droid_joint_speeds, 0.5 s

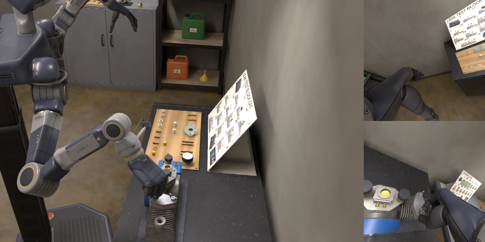R joints 100 60 -56 102 43 -94 26, 339 -584 148, -1 0 -100, 65 -76 0, 1, tips 14 35 124, 16 58 125, 7 45 63, -10 42 56, -22 42 51. L joints 71 101 -43 103 91 -103 35, 422 298 359, 0 0 -100, -100 0 0, 96, tips 15 12 123, 21 -106 124, 4 -106 125, -13 -107 122, -28 -104 102. Torso joints 619. Base. Camera 155 -1294 887, 29 79 -55, 95 -32 4

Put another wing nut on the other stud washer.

[0.00, 0.00, 0.00, 0.00, 0.00, 0.00, 0.00, 0.86, -0.002, -0.027, 0.002, -0.004, 0.027, 0.002, 0.000, 0.000, 0.004, 0.000, -0.002, 0.003, -0.001, -0.002, 0.002, 0.00, 0.00, 0.00, 0.00, 0.00, 0.00, 0.00, 0.00, 0.000, 0.000, 0.000, 0.000, 0.000, 0.000, 0.000, 0.000, 0.000, 0.000, 0.000, 0.000, 0.000, 0.000, 0.000, 0.000, 0.000, 0.000, 0.000]
